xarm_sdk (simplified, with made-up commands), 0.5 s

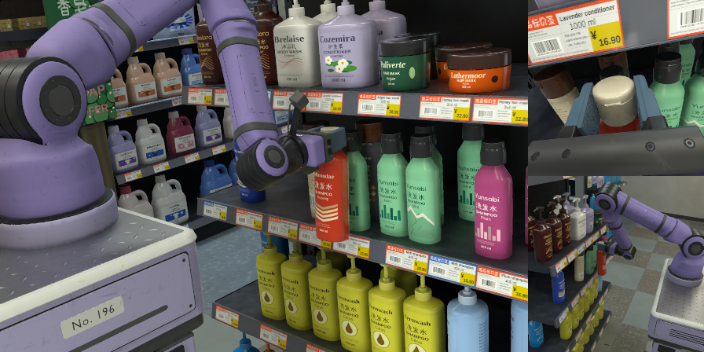R 758 -190 986, 100 0 5, 0 -100 0, 40. Camera -150 -972 1251, 65 71 -27, 71 -69 -10
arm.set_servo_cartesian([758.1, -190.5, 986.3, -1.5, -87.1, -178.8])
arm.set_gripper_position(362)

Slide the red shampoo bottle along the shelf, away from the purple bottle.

arm.set_servo_cartesian([758.9, -63.3, 987.1, -5.9, -85.7, -174.0])
arm.set_gripper_position(262)
